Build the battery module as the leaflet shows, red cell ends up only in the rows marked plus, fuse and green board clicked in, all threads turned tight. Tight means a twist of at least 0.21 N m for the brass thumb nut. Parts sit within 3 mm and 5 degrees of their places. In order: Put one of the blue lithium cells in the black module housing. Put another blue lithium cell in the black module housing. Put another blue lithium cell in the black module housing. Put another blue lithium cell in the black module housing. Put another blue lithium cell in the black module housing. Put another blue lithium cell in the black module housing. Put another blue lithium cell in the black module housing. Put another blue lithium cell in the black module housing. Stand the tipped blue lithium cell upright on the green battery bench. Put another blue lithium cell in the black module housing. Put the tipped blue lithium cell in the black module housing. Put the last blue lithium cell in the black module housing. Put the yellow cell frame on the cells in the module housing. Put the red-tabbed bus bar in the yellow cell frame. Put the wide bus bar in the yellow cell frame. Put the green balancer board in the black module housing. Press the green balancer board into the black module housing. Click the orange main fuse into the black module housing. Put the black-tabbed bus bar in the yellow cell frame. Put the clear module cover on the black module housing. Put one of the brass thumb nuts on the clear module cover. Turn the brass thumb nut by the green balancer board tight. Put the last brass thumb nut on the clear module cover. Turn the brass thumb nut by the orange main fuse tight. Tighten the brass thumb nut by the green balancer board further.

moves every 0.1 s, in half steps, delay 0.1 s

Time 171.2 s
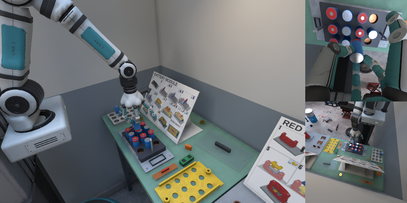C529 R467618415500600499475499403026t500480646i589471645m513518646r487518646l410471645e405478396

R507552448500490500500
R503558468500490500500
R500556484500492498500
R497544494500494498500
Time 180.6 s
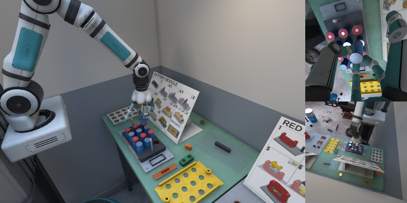C529 R477620431491599506582510444027t500481646i589471645m513518646r487518647l401467640e416485403

R552510421498478500500
R543522438498478500500
R530538461500480500500
R518552478502482500500
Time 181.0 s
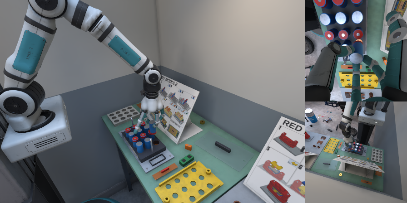C529 R487625417490599504590511458027t500481646i589471645m513518646r487518647l401467640e424489399

R509554491502482500500
R504544498502486500500
R500522500
R498504498500498500500
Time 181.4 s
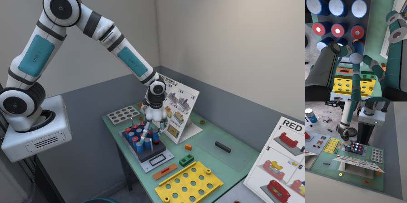C529 R488635416489599504594512467027t500481646i589471645m513518646r487518647l401467640e430494400

hold
hold
R498498500498500498500m491489493r509484491
R494502499494500495500
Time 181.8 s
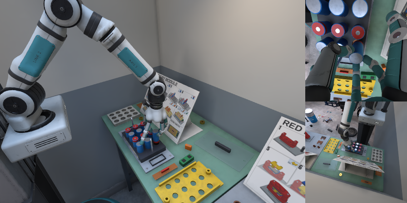C529 R488635416489599504594512468027t500481646i589471645m513518646r487518647l401467640e431495400

R492504501492502495500
R494506499
R498508500498500500500
R500508498
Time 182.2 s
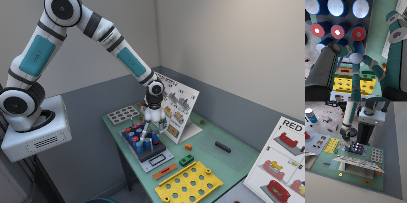C529 R487637416491600500594509467027t500481646i589471645m512518646r487518647l401467640e431495401

R500508498
R498510498
R498510498
R498510498
